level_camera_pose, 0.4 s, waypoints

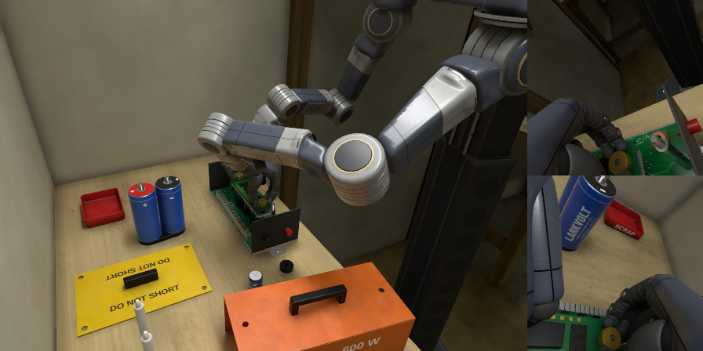R -55 513 865, 0 100 1, -100 0 -3, 18, tips 16 30 124, 24 63 125, 6 63 124, -10 40 64, -21 39 58. L 10 514 736, 0 100 0, -75 0 -66, 20, tips 15 -30 124, 23 -64 125, 6 -65 125, -10 -40 66, -21 -39 59. Base. Camera 611, 1 51 86, 100 -3 0
R486628466500600501400500497018t500500500i500500500m500500500r500500500l500500500 L502628434500600500425500434020t500500500i500500500m500500500r500500500l500500500 B500500500

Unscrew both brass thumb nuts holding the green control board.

R486629466501600501406501466001t503529489i498486496m499486495r500501494l501501496 L502628434500600499450499413000t504465484i498517494m499516493r500500495l501500497
